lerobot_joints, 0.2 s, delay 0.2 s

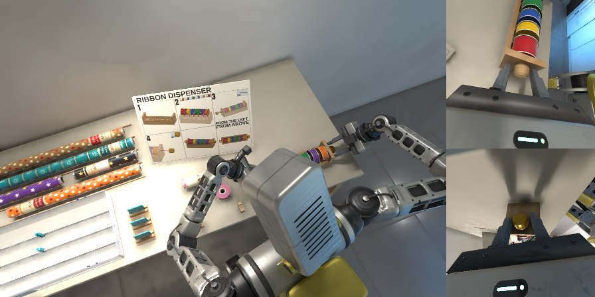R joints 82 115 -98 115 -57 62 83, 279 -408 61, 27 53 -80, -96 18 -21, 41. L joints 45 10 -53 98 81 -81 153, 341 -115 59, -29 -69 -66, -95 19 23, 41. Torso joints 339. Base. Camera 33 197 1145, 40 -21 -90, -53 -85 -4
{"right_j1.pos": 82.2, "right_j2.pos": 114.7, "right_j3.pos": -97.8, "right_j4.pos": 115.0, "right_j5.pos": -56.6, "right_j6.pos": 61.8, "right_j7.pos": 83.3, "right_grip.pos": 37, "left_j1.pos": 44.6, "left_j2.pos": 10.2, "left_j3.pos": -53.2, "left_j4.pos": 98.4, "left_j5.pos": 80.6, "left_j6.pos": -81.0, "left_j7.pos": 152.5, "left_grip.pos": 38, "t1.pos": 338.6, "forward.pos": 0.0, "left.pos": 0.0, "turn_left.pos": 0.0}

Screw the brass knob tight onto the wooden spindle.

{"right_j1.pos": 100.0, "right_j2.pos": 135.5, "right_j3.pos": -118.6, "right_j4.pos": 123.7, "right_j5.pos": -53.2, "right_j6.pos": 40.9, "right_j7.pos": 45.0, "right_grip.pos": 37, "left_j1.pos": 47.9, "left_j2.pos": 0.3, "left_j3.pos": -49.7, "left_j4.pos": 68.0, "left_j5.pos": 103.5, "left_j6.pos": -97.0, "left_j7.pos": 163.0, "left_grip.pos": 38, "t1.pos": 338.1, "forward.pos": 0.0, "left.pos": 0.0, "turn_left.pos": 0.0}
